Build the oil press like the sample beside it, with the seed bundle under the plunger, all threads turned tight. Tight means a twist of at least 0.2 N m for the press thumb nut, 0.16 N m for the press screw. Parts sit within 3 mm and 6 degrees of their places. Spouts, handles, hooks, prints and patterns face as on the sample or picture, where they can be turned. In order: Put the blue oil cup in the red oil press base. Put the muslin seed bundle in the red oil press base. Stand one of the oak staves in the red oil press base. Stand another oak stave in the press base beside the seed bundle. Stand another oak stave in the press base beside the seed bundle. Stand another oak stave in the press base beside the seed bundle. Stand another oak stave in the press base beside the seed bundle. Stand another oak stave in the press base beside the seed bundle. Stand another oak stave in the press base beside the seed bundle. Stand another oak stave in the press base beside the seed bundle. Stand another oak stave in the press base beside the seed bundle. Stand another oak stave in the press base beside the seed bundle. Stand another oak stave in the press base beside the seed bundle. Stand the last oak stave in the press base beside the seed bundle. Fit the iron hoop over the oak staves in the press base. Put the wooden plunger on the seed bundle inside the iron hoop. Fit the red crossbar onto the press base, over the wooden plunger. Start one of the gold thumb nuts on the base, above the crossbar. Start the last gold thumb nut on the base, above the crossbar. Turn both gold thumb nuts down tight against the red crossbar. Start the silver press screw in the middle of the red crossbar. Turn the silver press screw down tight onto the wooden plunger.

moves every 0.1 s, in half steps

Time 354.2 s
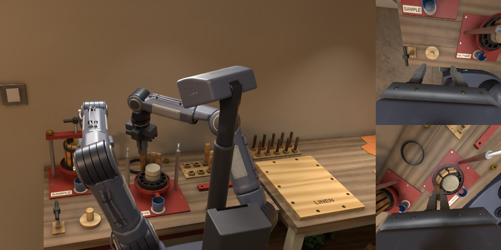C528 R471706569506599509589499454007e542649537 L437700525500600500596500530062e454638449

R504512499
hold
hold
R502498499
R502502499
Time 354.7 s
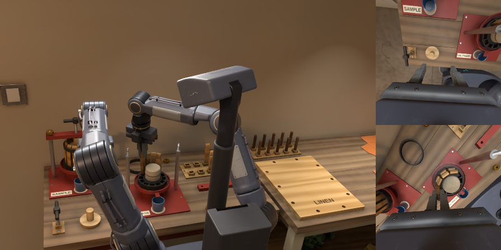C528 R472707569505599509589499454007e542649537 L437700525500600500595500530062e454638449

R502506499
R502508496
R501504494
R500500493
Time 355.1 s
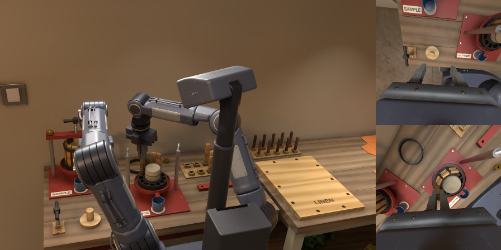C528 R471709569505599509589499454007e542649537 L437700525500600500595500530062e454638449

R500500493
R499502496497498502500
R503504501492498506500
R506508505488500508500
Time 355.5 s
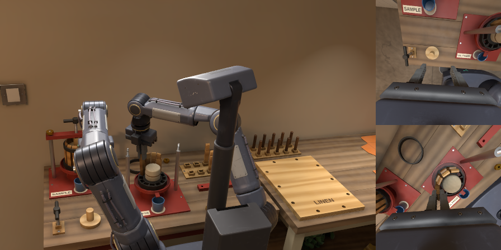C528 R471710569504600508589500454007e543650538 L437700525500600500596500530062e454638449

R507512507488500508500
R507514507491500504500
R507516507492500503500
R506512505
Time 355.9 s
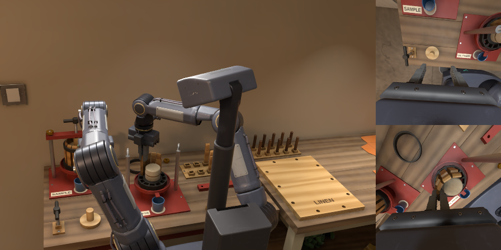C528 R472713570500600500589500454007e545651541 L437700525500600500595500530062e454638449

R504504502
hold
R503500501
hold
